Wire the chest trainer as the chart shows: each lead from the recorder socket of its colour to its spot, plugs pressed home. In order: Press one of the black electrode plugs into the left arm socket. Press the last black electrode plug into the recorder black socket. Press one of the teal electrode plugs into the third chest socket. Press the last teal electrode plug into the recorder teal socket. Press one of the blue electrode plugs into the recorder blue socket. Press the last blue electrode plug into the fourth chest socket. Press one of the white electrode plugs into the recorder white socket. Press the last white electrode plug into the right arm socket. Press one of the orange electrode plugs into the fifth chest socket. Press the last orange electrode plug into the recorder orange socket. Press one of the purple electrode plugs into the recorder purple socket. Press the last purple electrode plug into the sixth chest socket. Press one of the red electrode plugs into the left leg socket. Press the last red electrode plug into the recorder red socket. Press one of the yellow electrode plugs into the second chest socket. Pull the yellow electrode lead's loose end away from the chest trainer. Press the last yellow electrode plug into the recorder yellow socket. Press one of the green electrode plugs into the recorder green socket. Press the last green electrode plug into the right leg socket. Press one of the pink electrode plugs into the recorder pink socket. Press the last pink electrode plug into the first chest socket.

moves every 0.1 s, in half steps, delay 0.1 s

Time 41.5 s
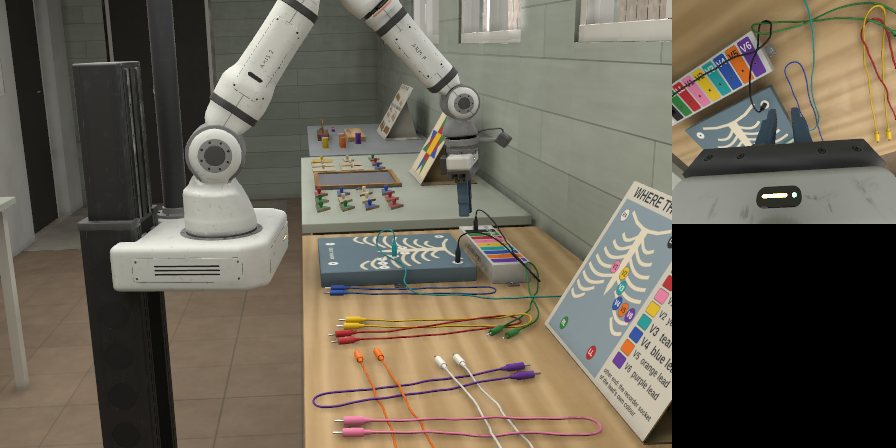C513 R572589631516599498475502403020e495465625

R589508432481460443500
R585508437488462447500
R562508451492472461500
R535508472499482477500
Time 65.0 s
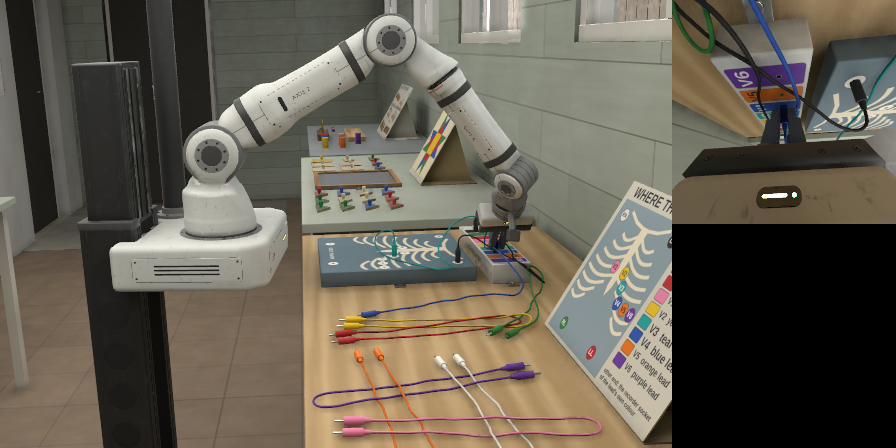C513 R588614659497578563400501494011e527498621

R499498499
R499498499497500500500
hold
R500496497
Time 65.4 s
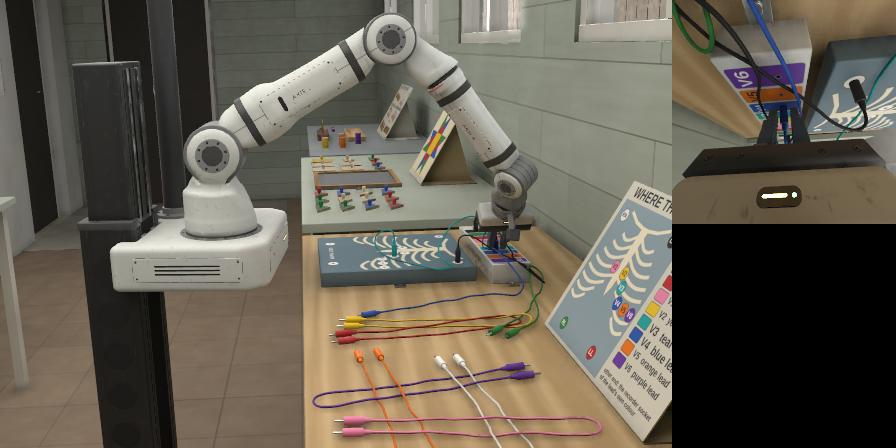C513 R588614659497578562400501494021e527498622

R500478484
R501454466
R503428452
R500414446499500499500
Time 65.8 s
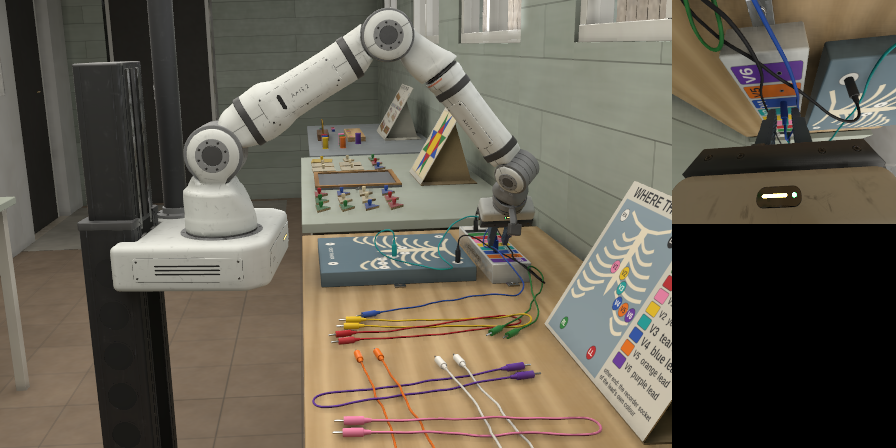C513 R588607655497579562400501494021e523493618

R486402453493506505500
R465404458488512513500
R443434452479520530500
R427474441471528544500
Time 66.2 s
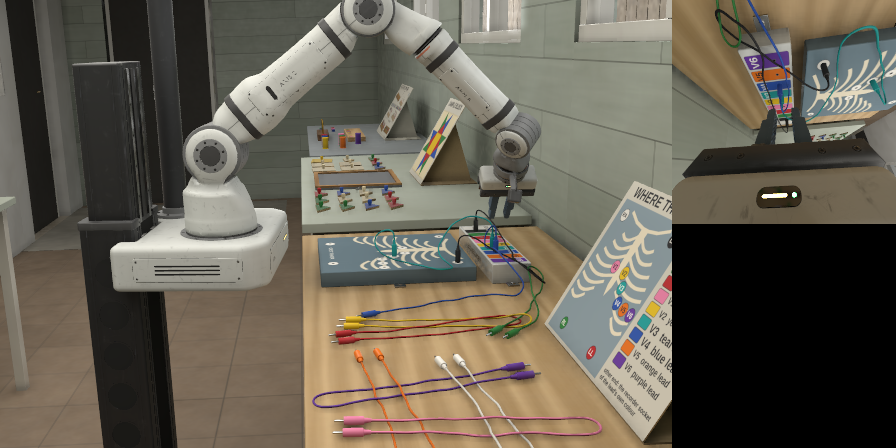C513 R584588645496582557400495500021e513479615

R424502435465532552500
R423510437461532553500
R421514438456532549500
R423514437453532547500
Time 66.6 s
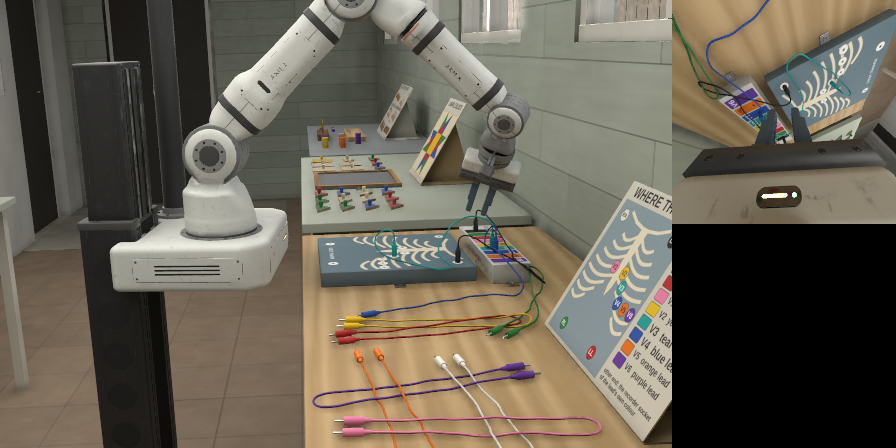C513 R569588632476589539410464527021e509476615

R424512435450532541500
R425512436447532539500
R427512438444530536500
R428512439441528533500
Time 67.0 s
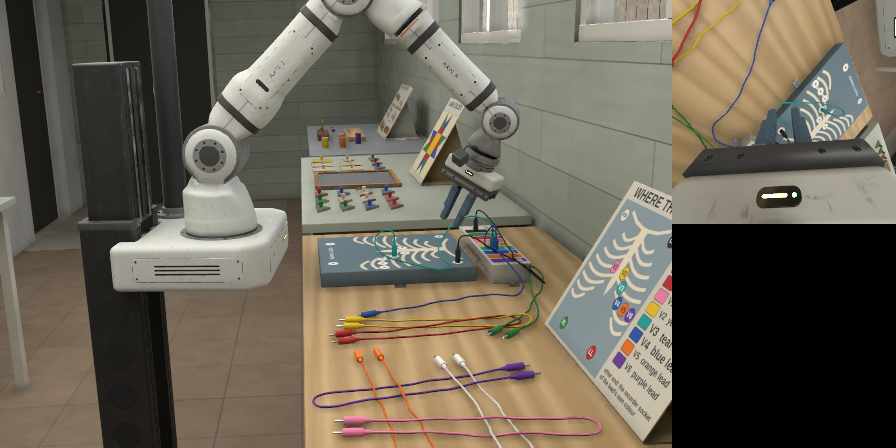C513 R553590619457589515432457560021e508475615

R430518438438526531500
R428526439437524529500
R428544439436520526500
R433560443439516524500
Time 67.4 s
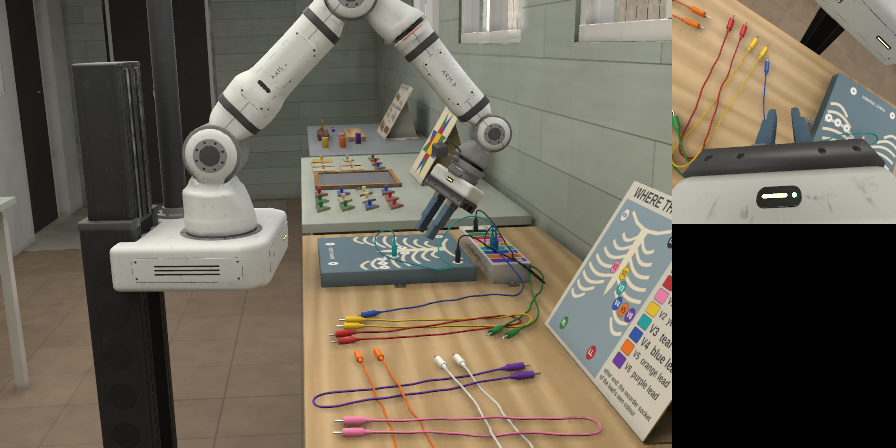C513 R539594606440579488453476585021e512479617

R443578452450510520500
R457588464464504516500
R472582480481502510500
R484564491492500506500
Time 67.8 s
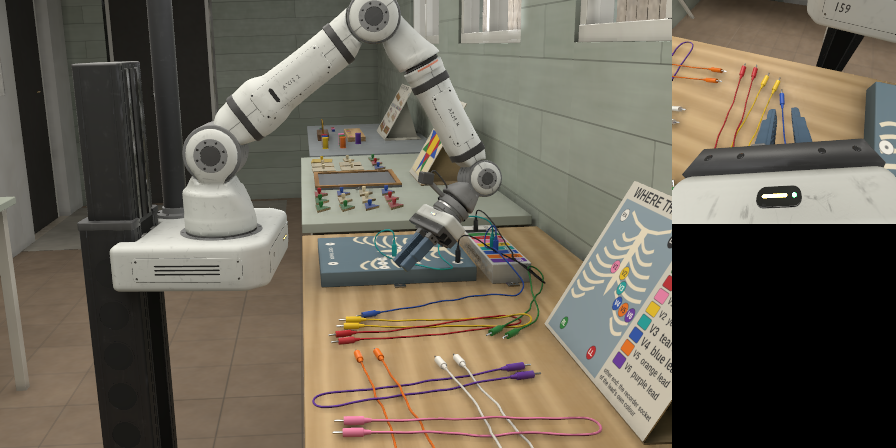C513 R528610597429563470460499592021e524493617

R493536496
hold
R500502500
hold
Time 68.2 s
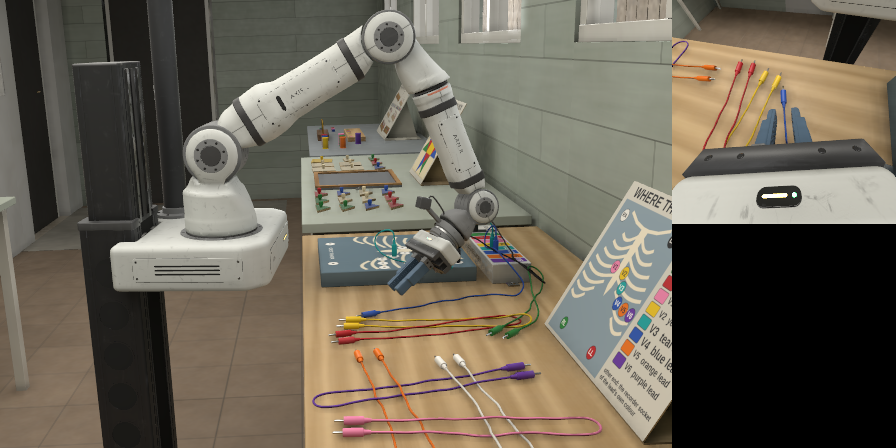C513 R527617597428562469460500592021e526497617

R496502499
R483508493
R466514484499502499500
R450522477
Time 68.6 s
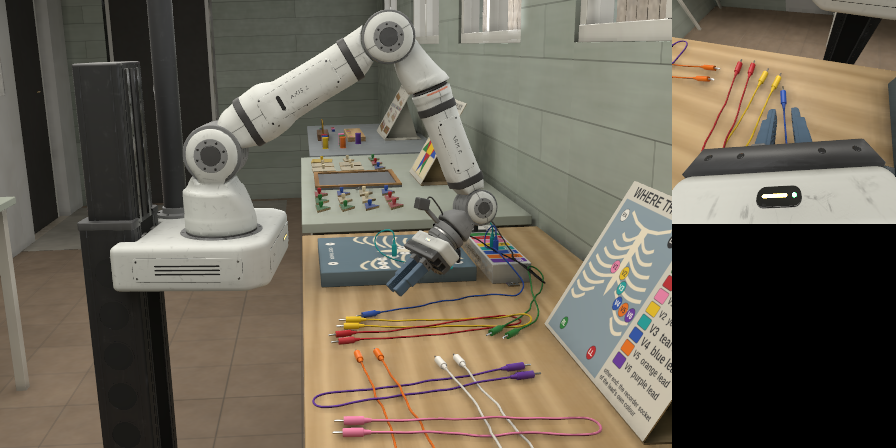C513 R524618596428562469460500592021e526497616

R445528475500502500500
R456534480
R474534487500502500500
R488526495
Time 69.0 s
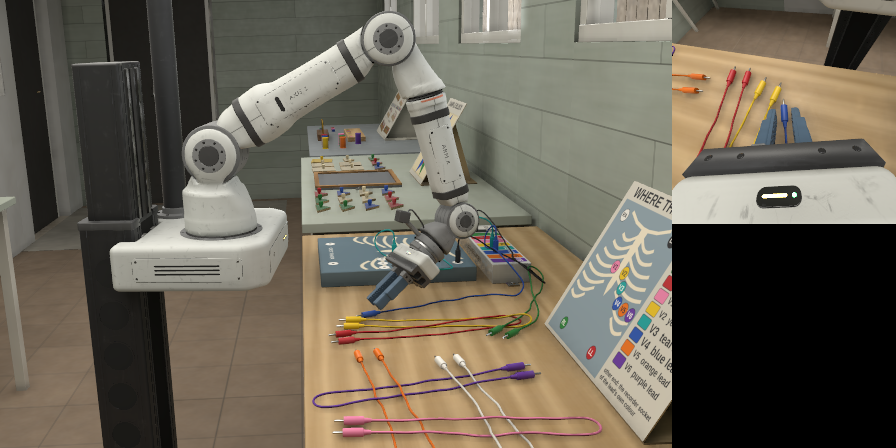C513 R515624591427562469461500592021e527499612

R496518499
R500508500
R500508500501500499480
hold
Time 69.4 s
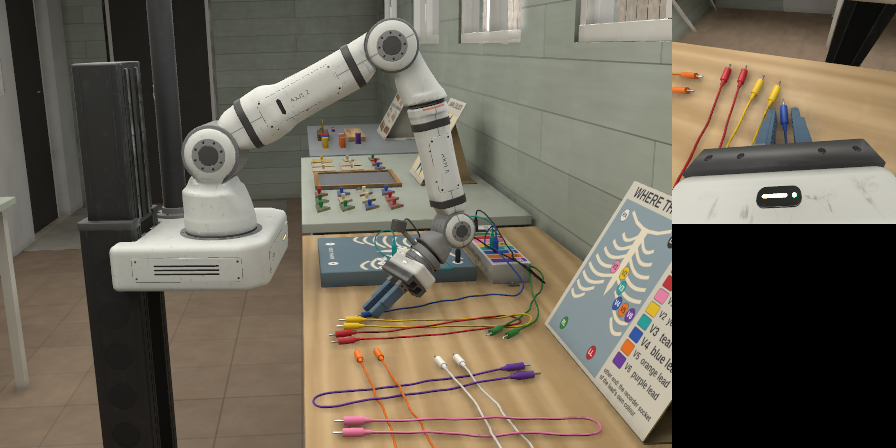C513 R514626591427561470462500592020e528501611

hold
hold
hold
hold
R500480497
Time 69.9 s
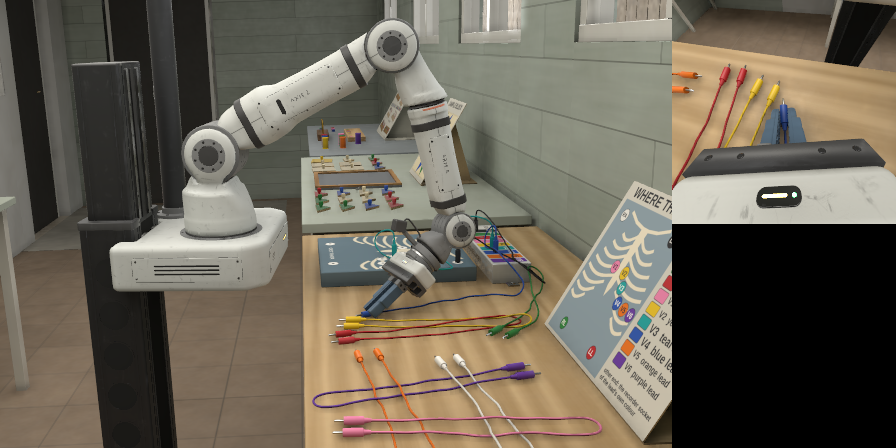C513 R514626591427561470462499592011e528501611

R498448496500498500500
R499410499500496500500
R502388504497494497500
R512380511495482488500
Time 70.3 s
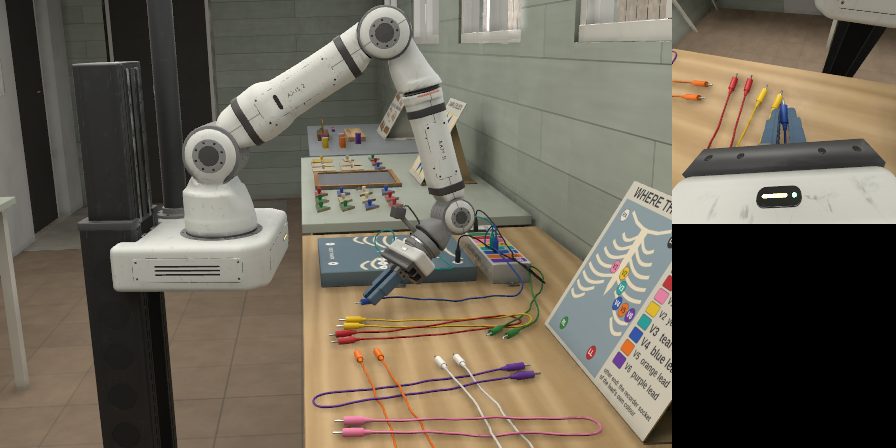C513 R514614591428562469460500592011e519487613

R521388516496470478500
R531418525497458468500
R540450530498450460500
R545474537502446459500
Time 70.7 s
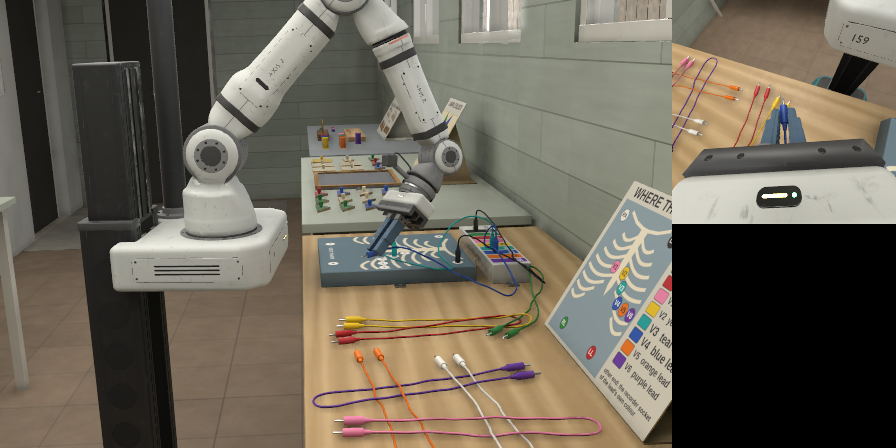C513 R519594595450572453441512580011e500468623

R545484543507446458500
R543488548514446457500
R543488554520448456500
R540486560526450459500
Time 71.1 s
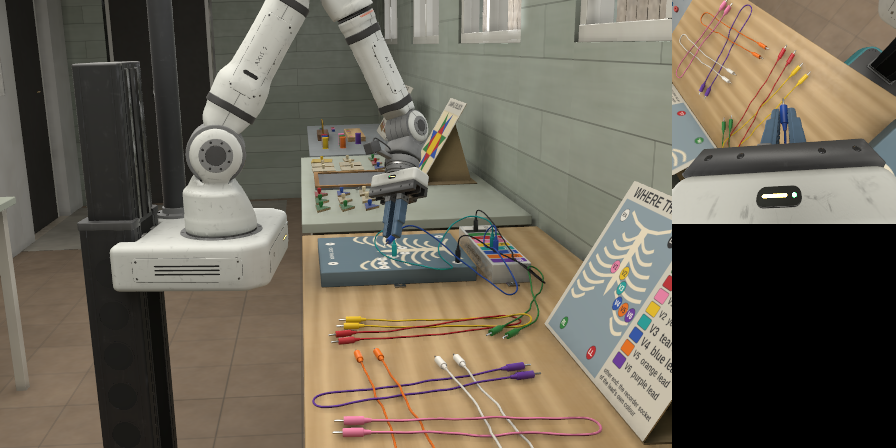C513 R529591604494584446421529554011e483459628

R538488566533450463500
R531488573539450468500
R526488579544452472500
R516488584550454480500
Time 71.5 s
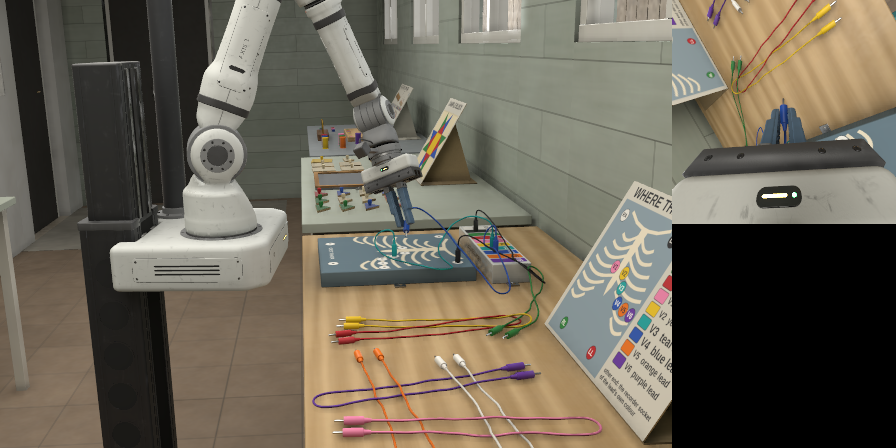C513 R536588618531591472414540533011e469453625

R509488586552456487500
R503488572544462496500
R495494557534470504500
R491496546529474507500
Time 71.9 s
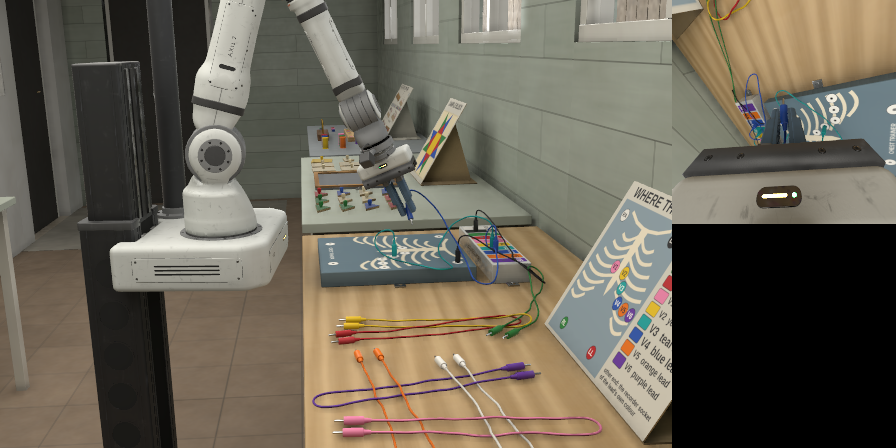C513 R537586634541591512410538520011e465452622

R490496547529472510500
R482494562535464515500
R472496571537454525500
R462498570535450533500
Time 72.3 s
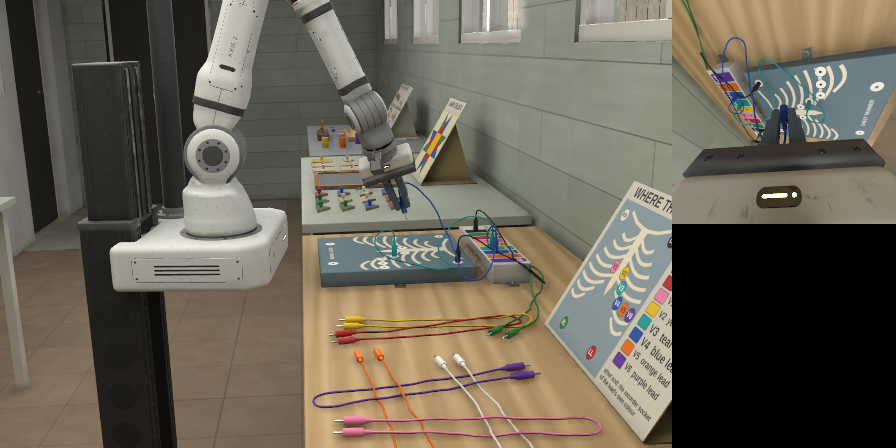C513 R534585646527588540404527506011e471453621

R458508562529448536500
R463538550523454534500
R472568537516462527500
R486588522508478518500
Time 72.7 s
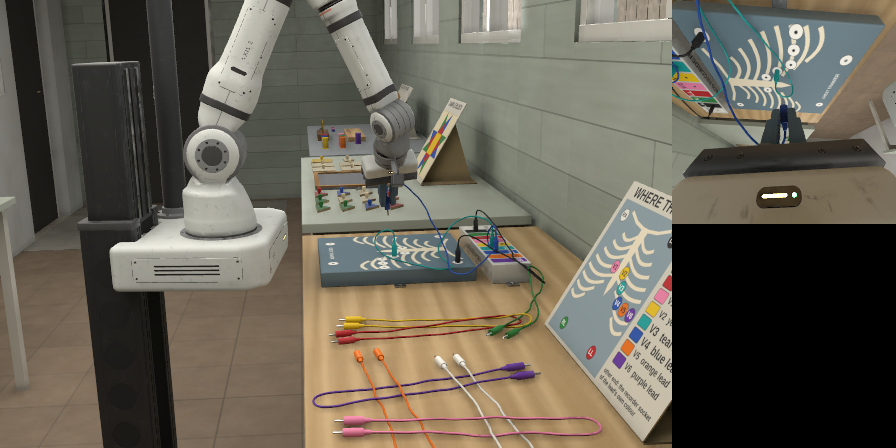C513 R526590658489580558403505476011e490462622

R494590510502490507500
R497578503500496500500
R500558500
R500532500499500499500
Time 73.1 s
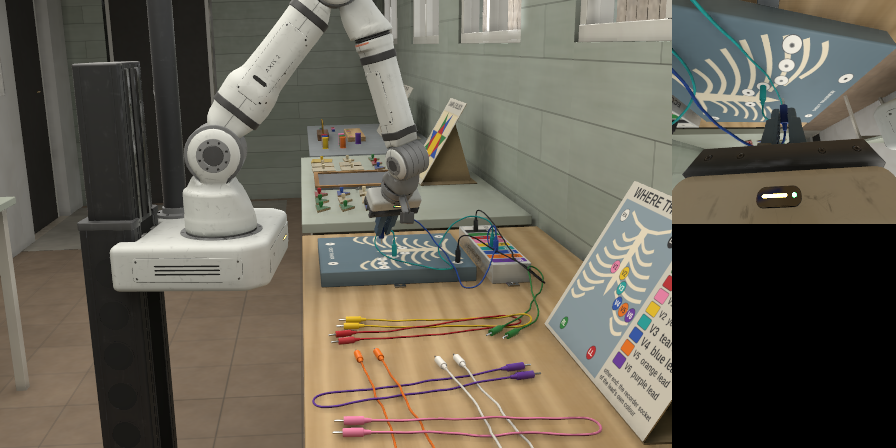C513 R525607660480578559405500468011e506473623

hold
hold
hold
R500506500
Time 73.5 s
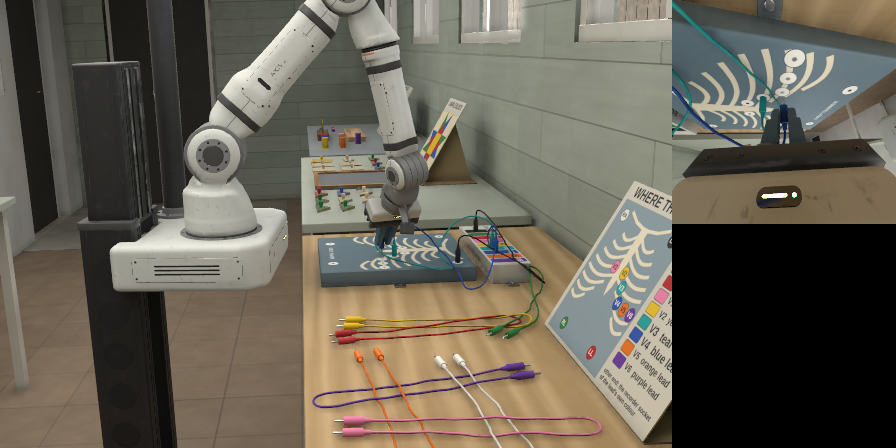C513 R525609660481579559405500468011e507474624

R500514500
R501516501
R501516501
R500516500
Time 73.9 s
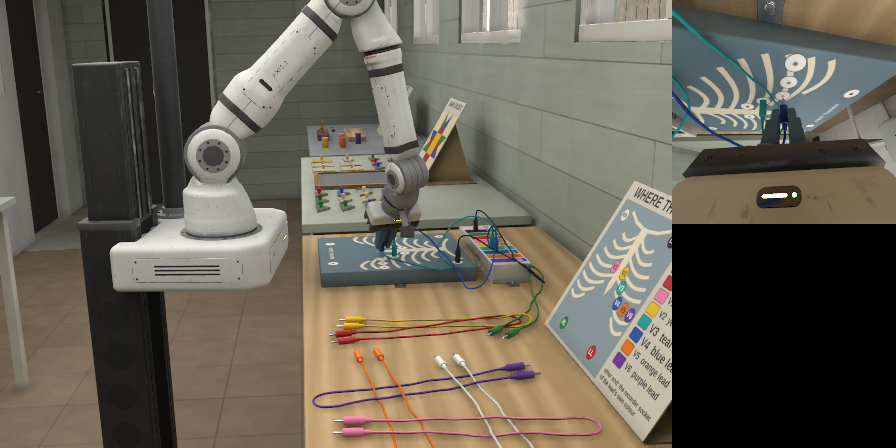C513 R525612660480579559405500468011e509476624

R500518500
hold
hold
hold
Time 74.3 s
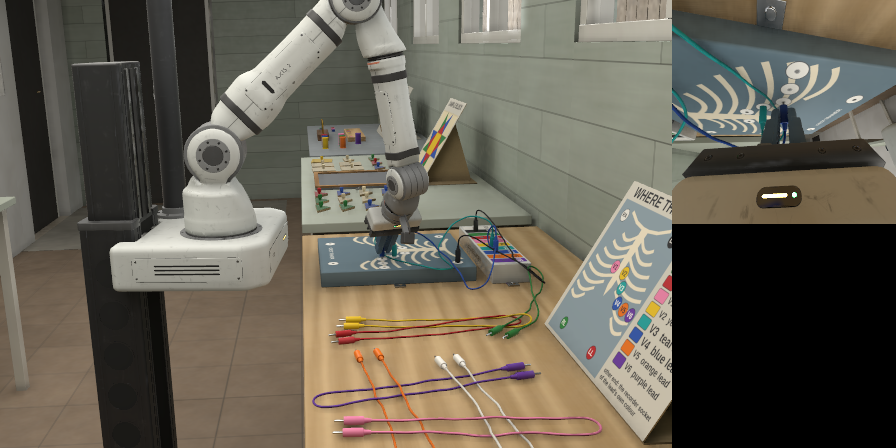C513 R525615660480578559405500468011e511478624

R500510497
R500516497
R501518499
R501518499
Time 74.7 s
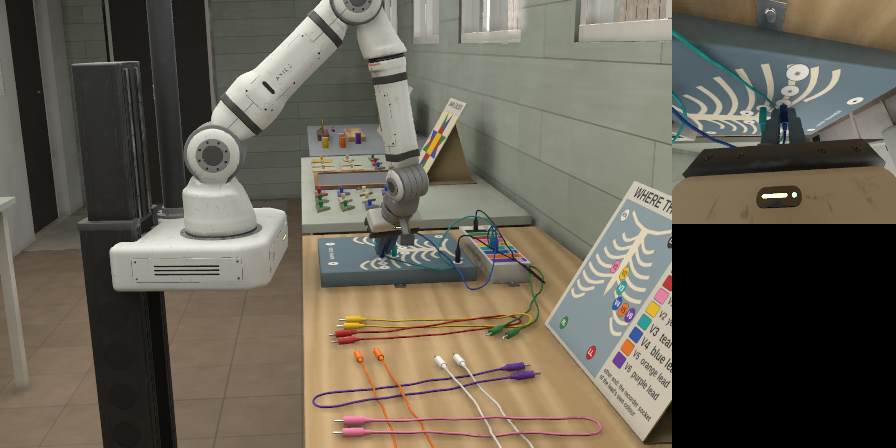C513 R525616660481578560405501468011e513479624

R501512499
hold
hold
R501506499
R501500499496500499510
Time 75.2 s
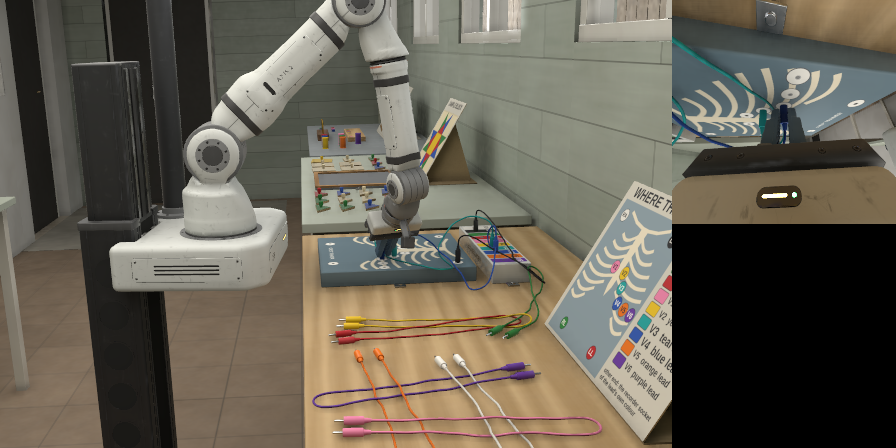C513 R525616660480577560405501468011e513479623

hold
hold
hold
R500494497
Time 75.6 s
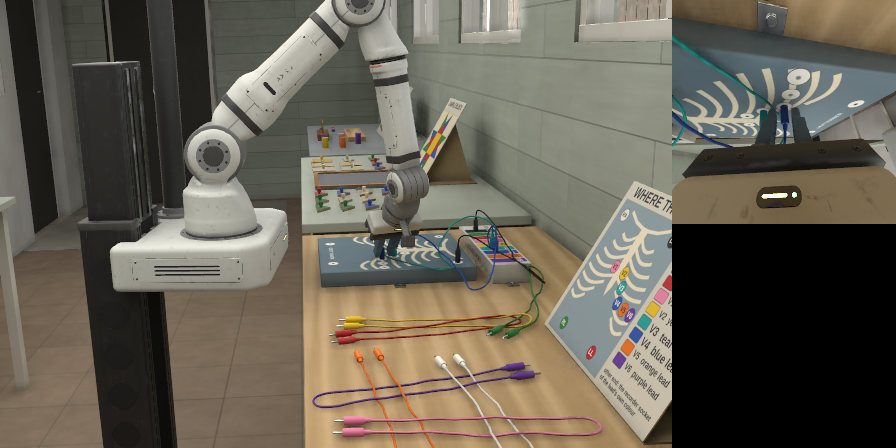C513 R525616660481578559405500468021e512479624

R505476483
R511452467
R514428454501500499500
R517414448500504494500
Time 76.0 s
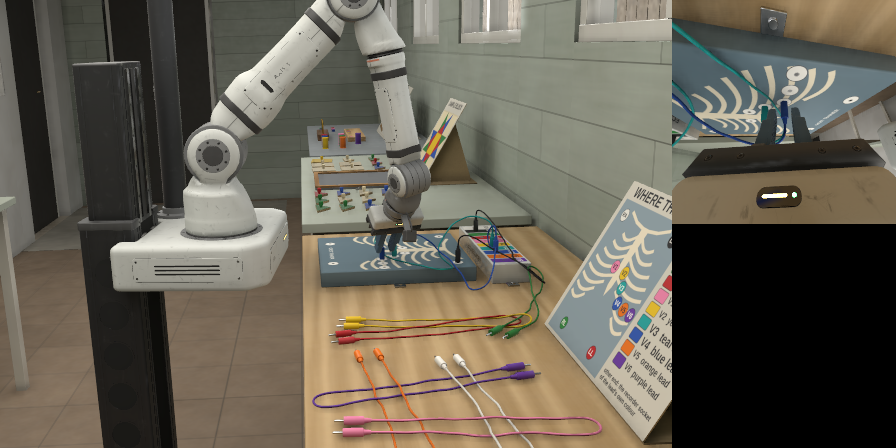C513 R526610655481579559405501468021e506473620

R518416444492520485500
R518428441486540477500
R519454434480556477500
R521480422476564482500
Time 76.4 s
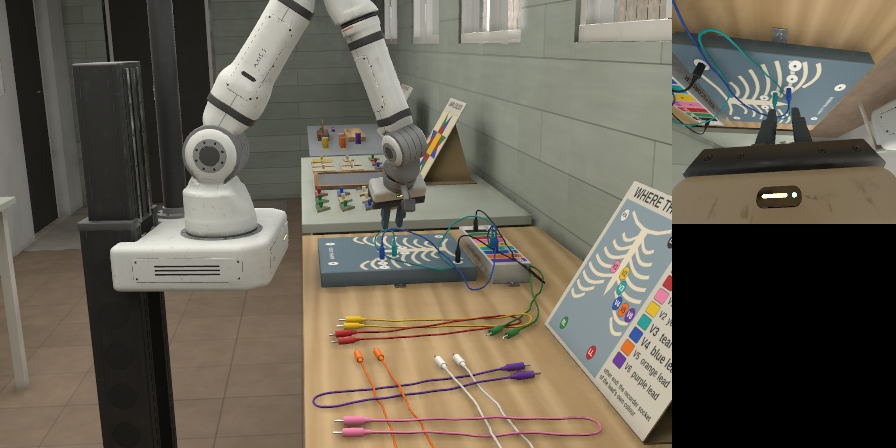C513 R530593643501583555402511486021e485459615

R522498412474568487500
R521504407471568490500
R518506401470566495500
R516508397467566498500
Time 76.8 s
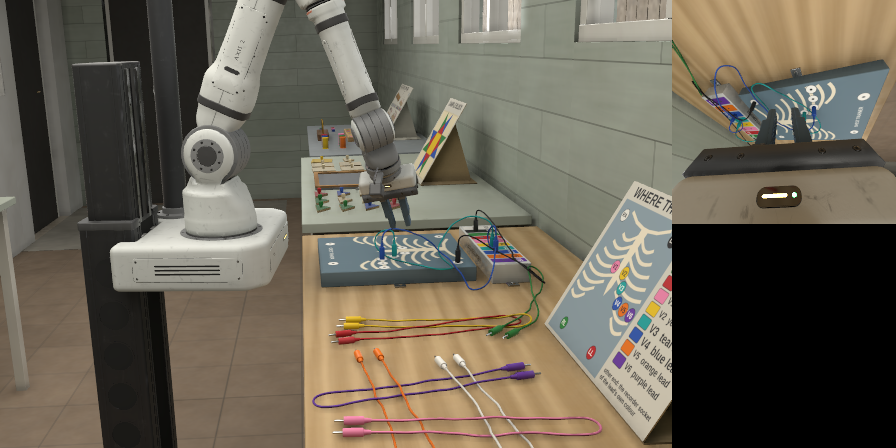C513 R534592625530590531407521530021e475455614

R513508394466566502500
R513506394466566505500
R512504396469566508500
R509504399471566509500
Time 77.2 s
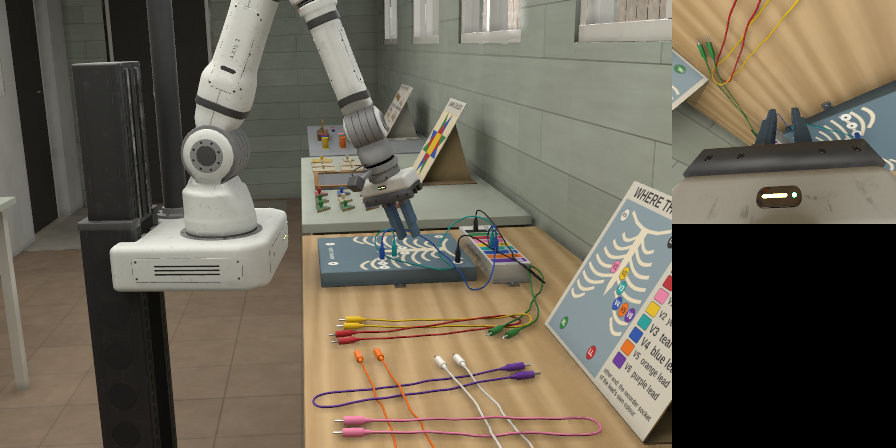C513 R537593604535594495428530563021e475455614

R505504401474566514500
R504502402475566516500
R504502405480568517500
R503502409484570518500
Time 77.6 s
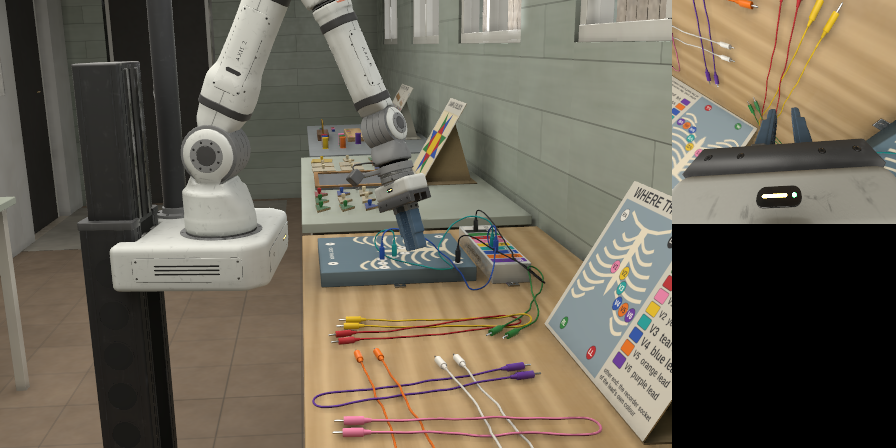C513 R537594583517593466460538583021e483459612

R502502413488572519500
R501502418491572519500
R501504423495570517500
R501504426500570516500
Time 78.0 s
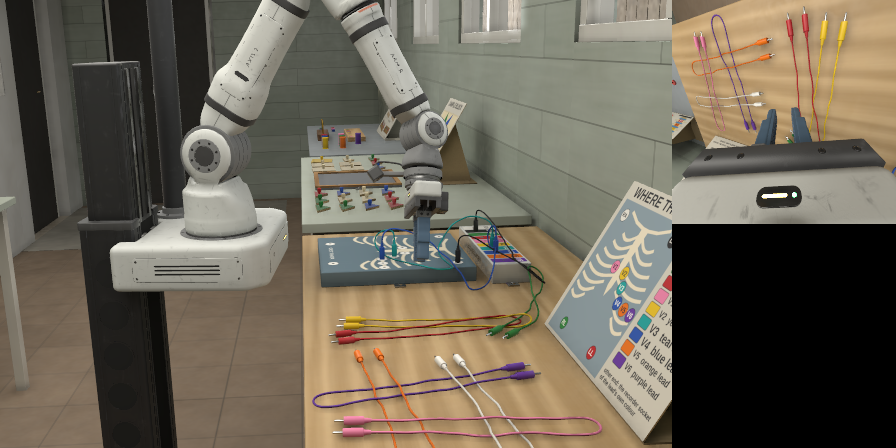C513 R537594566485590459500541591021e494466604

R501502429505572515500
R502502432511572512500
R503502433515570510500
R505502435519568509500
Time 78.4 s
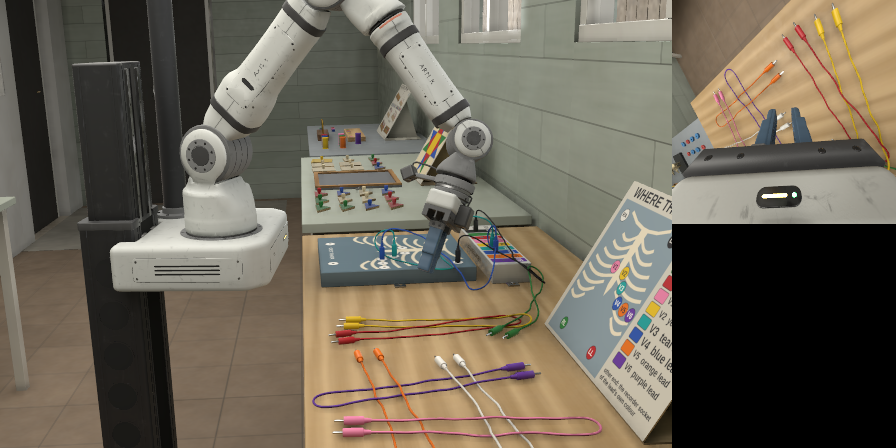C513 R537595552459589478541539583021e502476590

R508502437525566508500
R510504437529566507500
R512504436533564502500
R513506434538560499500
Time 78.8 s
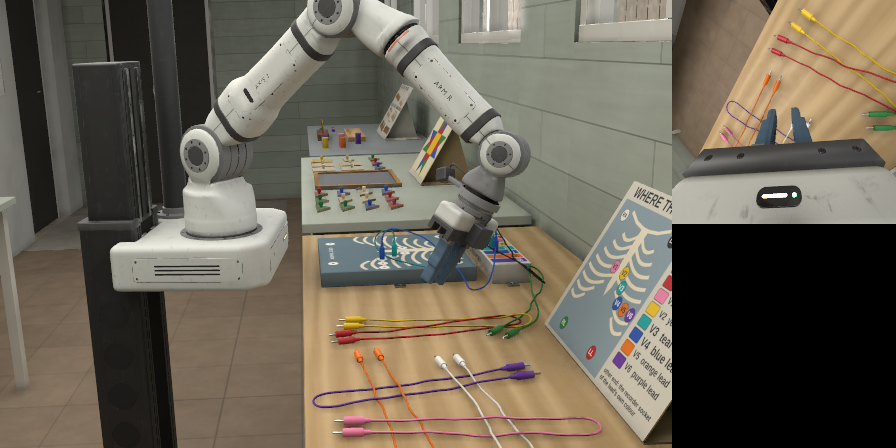C513 R539596539453587516574529561021e505490571

R514516433544556493500
R517530432546552490500
R519556439543544487500
R516578452539534486500
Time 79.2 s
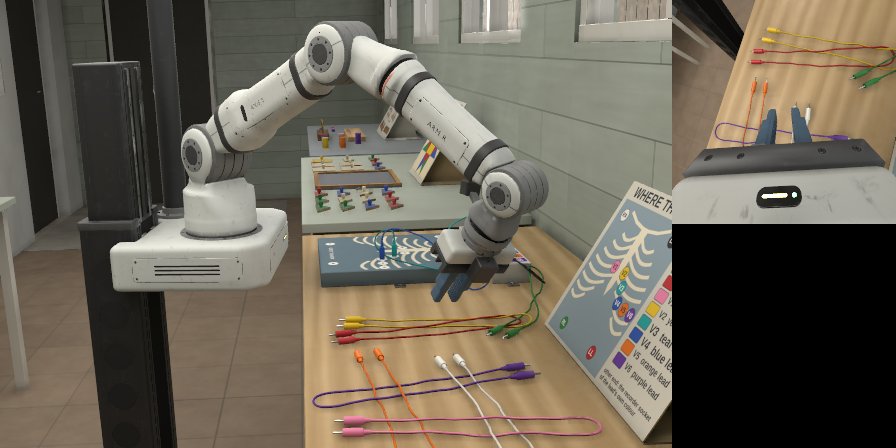C513 R542600525471577557594510534021e503513550

R510584474525520490500
R502572491512510495500
R502542504
R500518503
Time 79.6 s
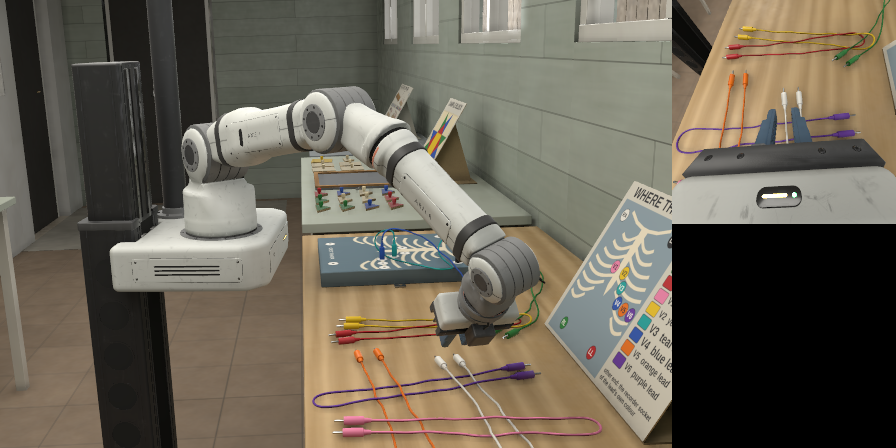C513 R544615520484568572598500522021e502530543

R500502500499500499500
hold
hold
R495510517
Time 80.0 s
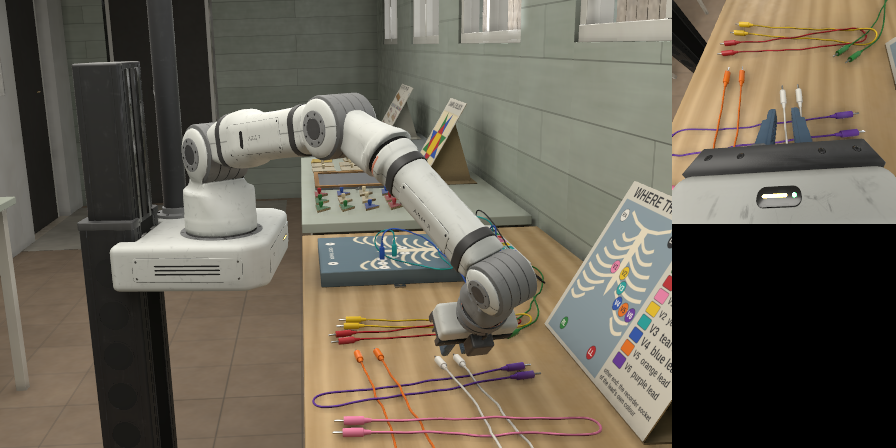C513 R544616521484568571598500522021e502530543

R492520536500498500500
R489528552
R488532556500498500500
R490536545
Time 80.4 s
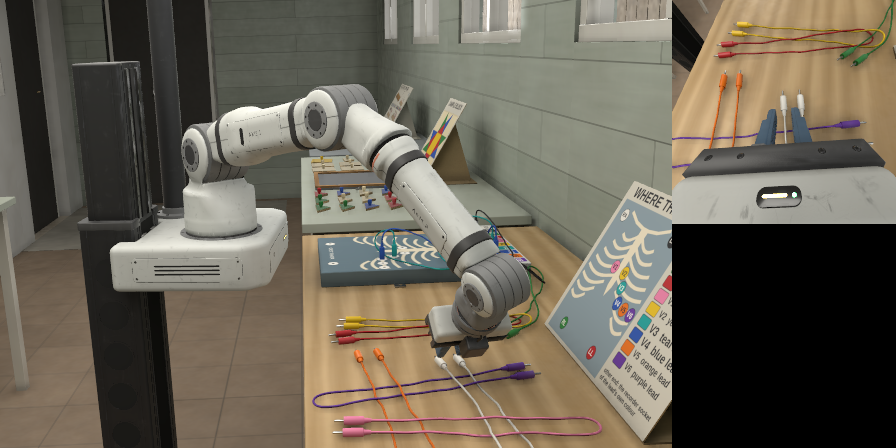C513 R542620528484568571597500522021e503525545

R495536527
R496528510
R499518501
R500508500
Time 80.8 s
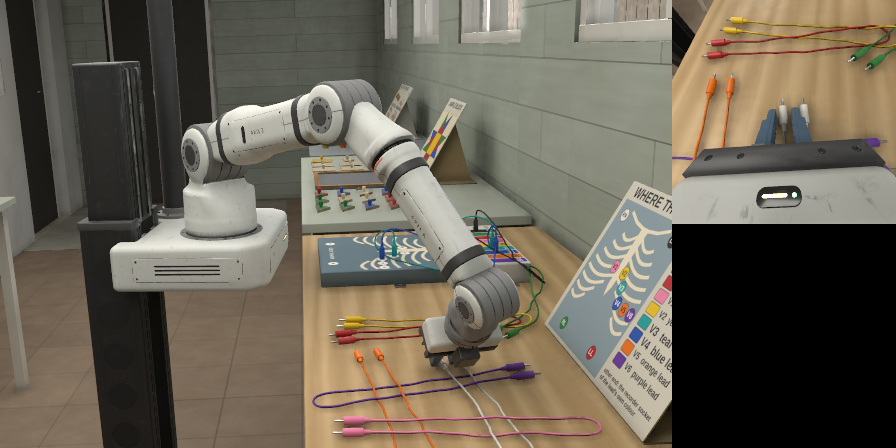C513 R541627533483568571597500523021e504526546

hold
hold
R500506500500500500479
hold
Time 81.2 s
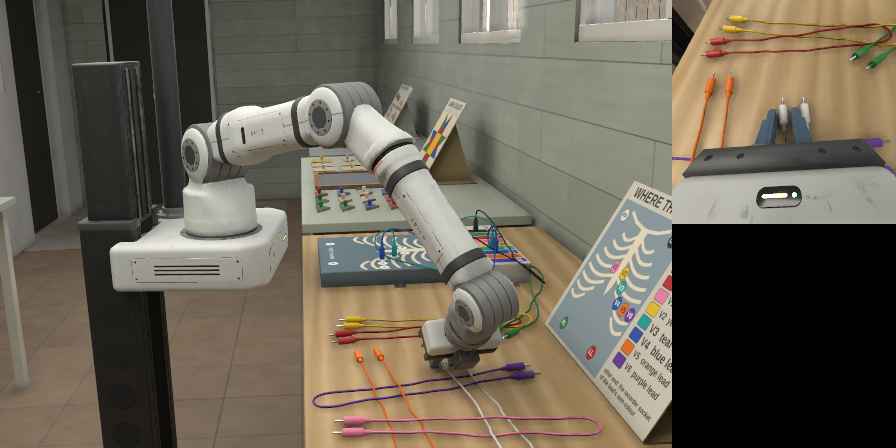C513 R541627533483568572597500523020e504526546

hold
hold
hold
hold
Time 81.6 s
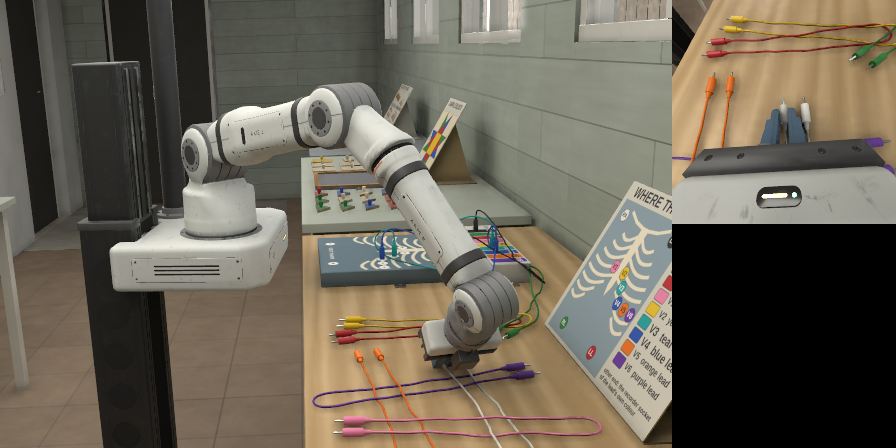C513 R541627533483567572597500523011e504527545

hold
R501476501
R500444503
R499404507499498501500
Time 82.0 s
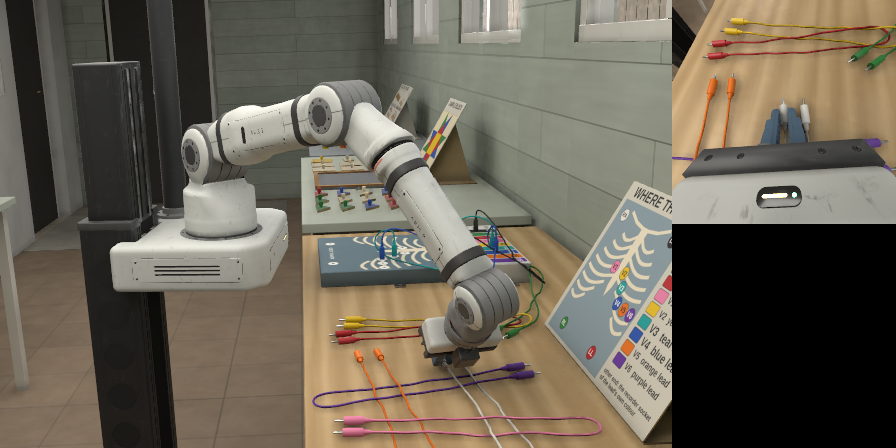C513 R541622533483568572597500523011e503522546

R500384516498496506500
R504378535494492510500
R505388558487488515500
R508412585477480520500
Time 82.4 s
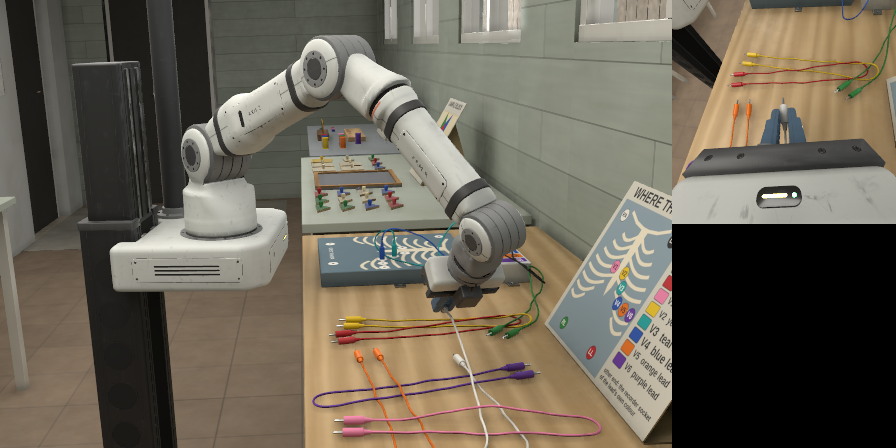C513 R542599540476570567596507527011e502503556

R512436601470474522500
R515460615466470520500
R516470618461468516500
R516476618460466512500
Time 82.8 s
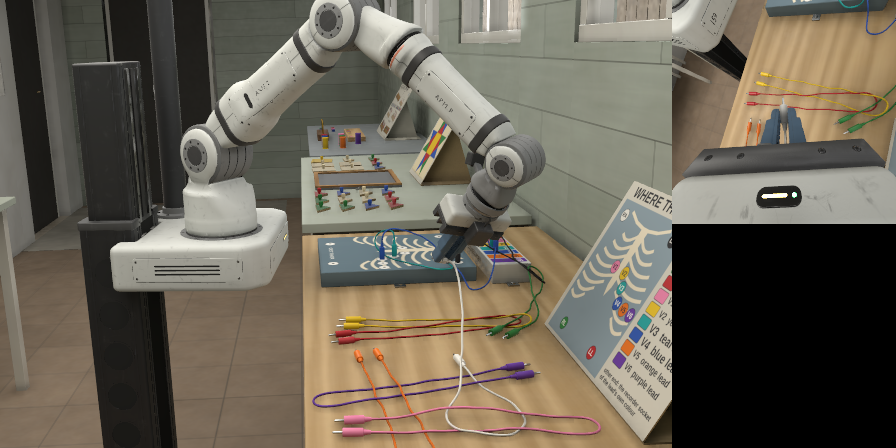C513 R545589562454579541586528542011e507487578

R520478616459464507500
R523480616460462500500
R524480618460460494500
R526482619462460488500
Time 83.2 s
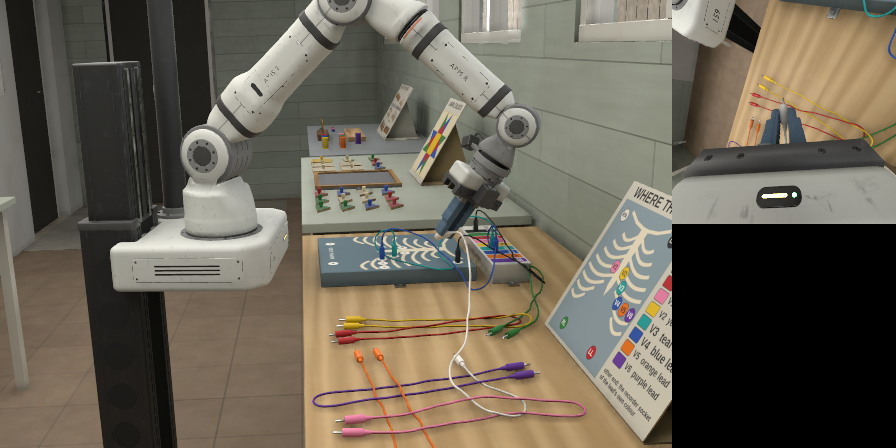C513 R549584586447585503573543552011e508477603

R528484619465458482500
R531486616469458478500
R531486619472460475500
R533490620476462473500
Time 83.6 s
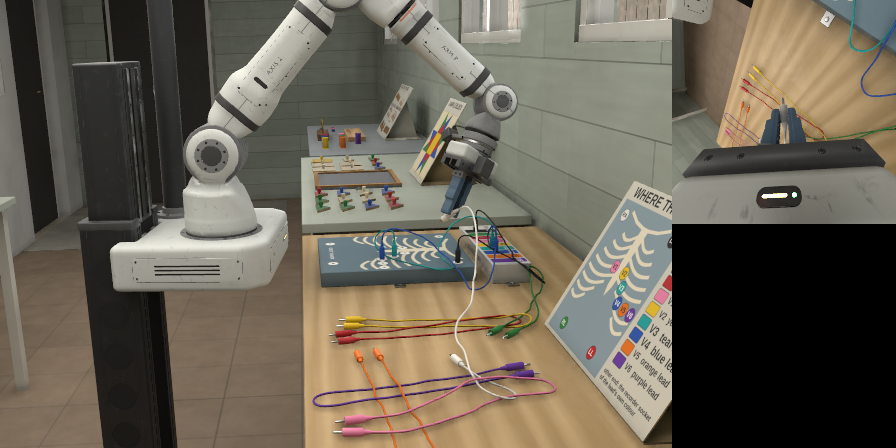C513 R556581610464588469563547562011e503471624

R536490623480462471500
R536492625485462468500
R536492625488464465500
R535496627492466466500
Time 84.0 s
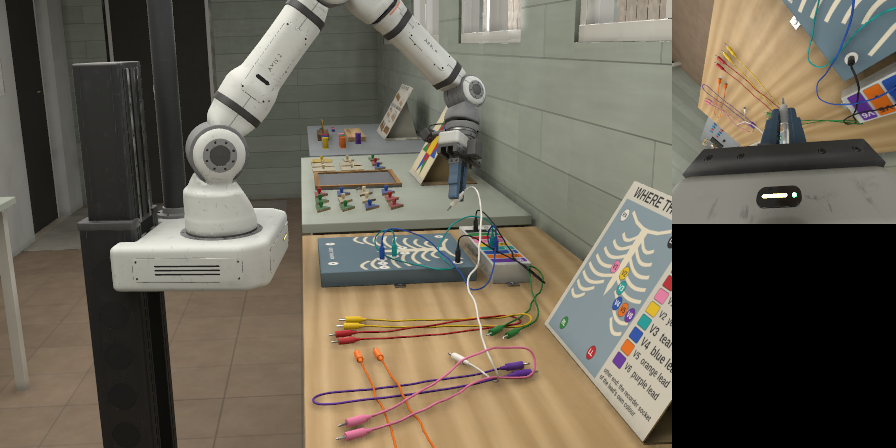C513 R563579636494588452555543572011e497469640

R538498629495466466500
R536498631501466466500
R535498632504468466500
R535500632508472467500
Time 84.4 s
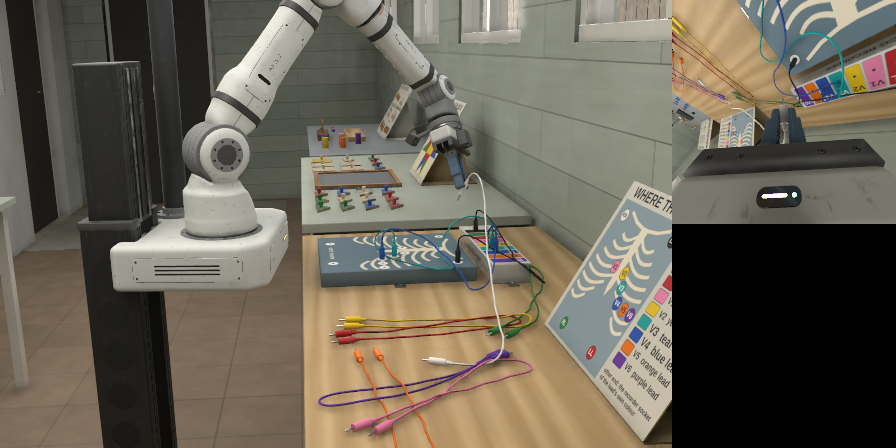C513 R570579663526584453546532583011e493470652

R536502634511472470500
R536504634514472472500
R532506633515474474500
R532510633517476475500
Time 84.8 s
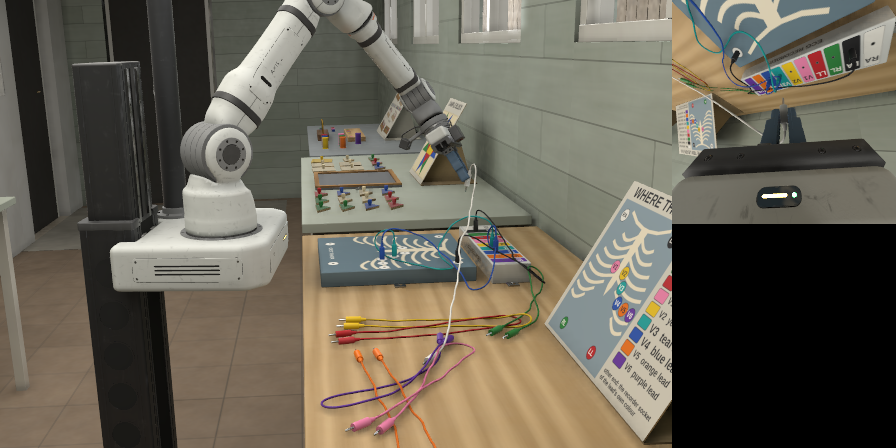C513 R577580691551580467534516593011e492474663

R532518630518478476500
R528540613516480479500
R521564591513484485500
R515586559511490491500
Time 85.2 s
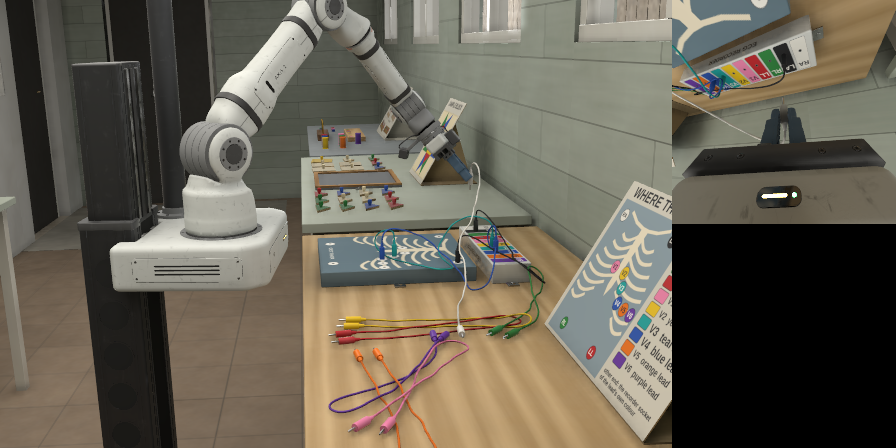C513 R583588714565574483522502597011e494483673

R510594531507494495500
R506586508
R503568500
R501538499501500499500
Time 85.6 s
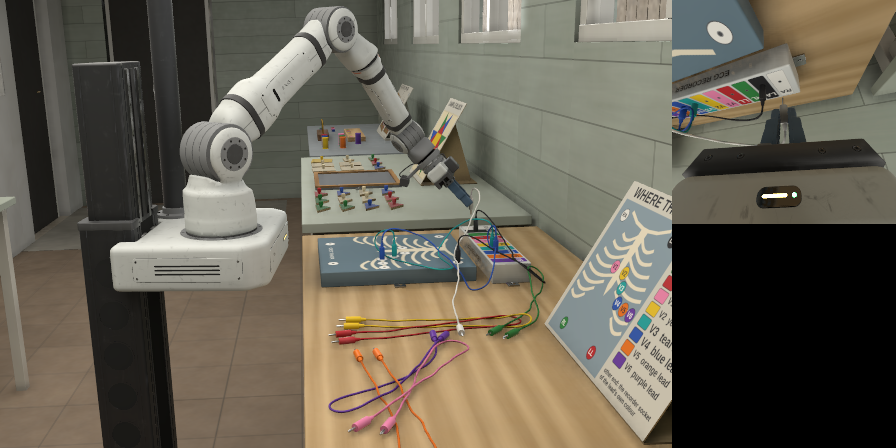C513 R584605719567573487520499598011e499493680

R501514499
hold
hold
hold
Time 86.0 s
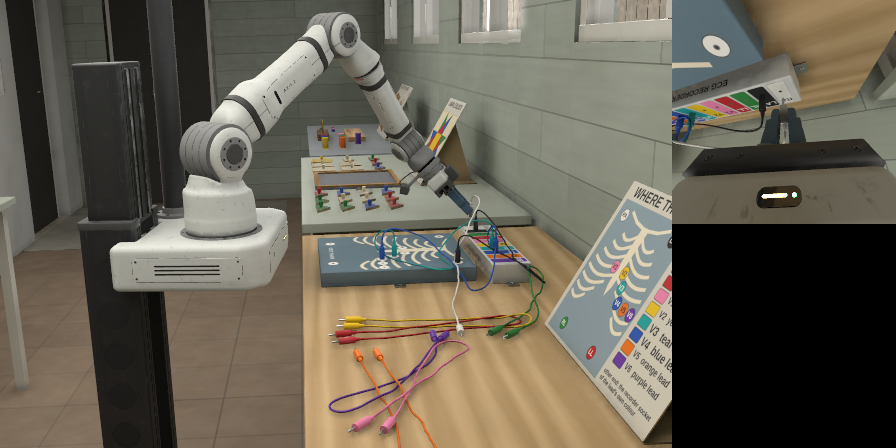C513 R584607719567573488520498598011e500495680

hold
R502506494
R507514493
R505520494
R501518499
